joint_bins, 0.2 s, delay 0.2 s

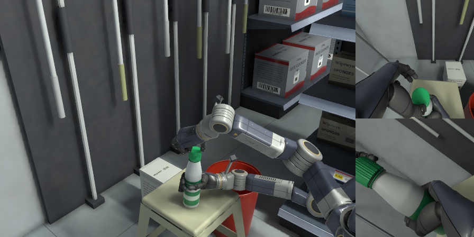R joints -33 59 27 32 85 -41 -14, 661 237 575, -10 98 15, 99 9 8, 13, tips 19 23 122, 27 56 123, 5 45 122, -11 55 120, -24 70 109. L joints -29 104 62 66 -65 -86 3, 660 201 722, 20 -37 -91, -88 -47 0, 60, tips 15 -9 124, 24 -85 126, 6 -85 125, -10 -40 66, -21 -39 60. Torso joints 66. Camera -23 996 1415, 60 -64 -48, -74 -67 -2

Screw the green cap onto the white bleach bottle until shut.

128 128 128 129 127 128 130 1 128 128 128 128 133 131 128 128 128 128 128 128 128 128 128 128 128 128 128 128 128 128 160 128 128 128 128 128 128 128 128 128 128 128 128 128 128 128 128
